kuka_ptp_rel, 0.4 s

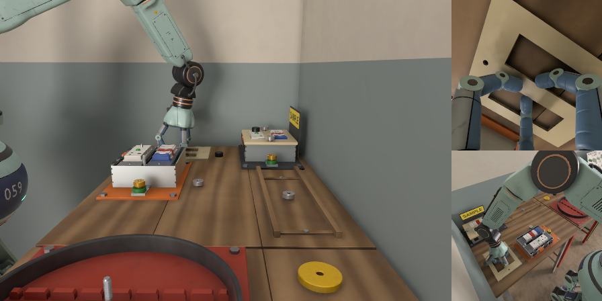R joints -35 48 90 5 45 36, 388 325 3, -20 2 -98, 98 -9 -20, 22, tips 0 -15 131, 19 10 134, -19 10 134. Torso joints 288. Base. Camera 464 -718 271, 8 97 -24, 100 -8 0

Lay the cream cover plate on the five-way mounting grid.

PTP_REL {A1 -0.01, A2 -0.04, A3 0.07, A4 0.00, A5 -0.04, A6 0.01}
GRIP(8.3)
SET_thumb({thumb_x 0.0, thumb_y -2.6, thumb_z -1.4})
SET_index({index_x -5.3, index_y -2.8, index_z -2.7})
SET_middle({middle_x 5.4, middle_y -2.8, middle_z -2.7})
